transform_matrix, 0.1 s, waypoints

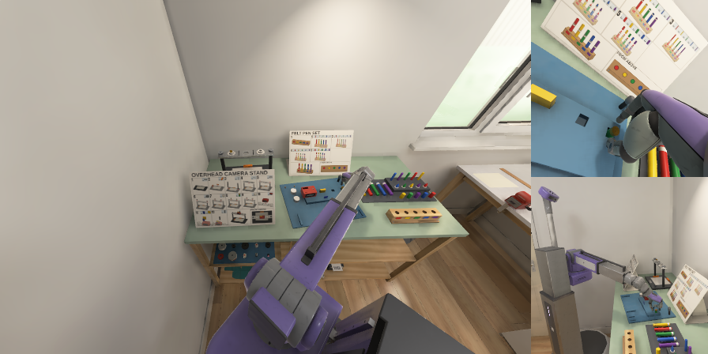R 153 -773 871, 0 0 -100, 65 -76 0, 14, tips 15 25 122, 15 70 123, 7 37 87, -9 32 78, -19 32 70. Base. Head -49 44. Camera 9 106 1668, 48 -54 -69, -75 -66 0
matrix: 0.759 0.651 0.001 0.153 0.651 -0.759 0.000 -0.773 0.001 0.001 -1.000 0.871; gripper: 0.014; thumb: 0.015 0.025 0.122; index: 0.015 0.070 0.123; middle: 0.007 0.037 0.087; ring: -0.009 0.032 0.078; little: -0.019 0.032 0.070
base: 0.000 0.000 0.000
head: -0.847 0.759

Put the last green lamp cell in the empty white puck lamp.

matrix: 0.761 0.648 0.001 0.153 0.648 -0.761 -0.005 -0.772 -0.002 0.005 -1.000 0.871; thumb: 0.015 0.025 0.123; index: 0.015 0.071 0.123; ring: -0.009 0.031 0.078; little: -0.018 0.032 0.071
